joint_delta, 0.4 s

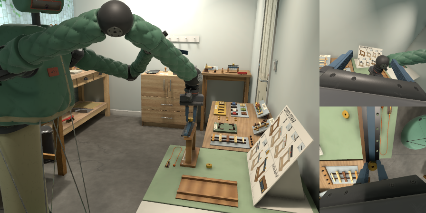R joints 112 10 -128 88 -64 59 142, 812 74 169, 0 0 -100, -98 -20 0, 23. L joints 43 62 -28 135 37 -43 -128, 719 244 477, 87 -49 -7, -47 -87 16, 110. Torso joints 762. Base. Camera 960 -1217 597, -22 94 -27, 97 23 1

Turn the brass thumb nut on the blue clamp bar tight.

R512489481499520488650511 L501499499500500499500500 B500500500
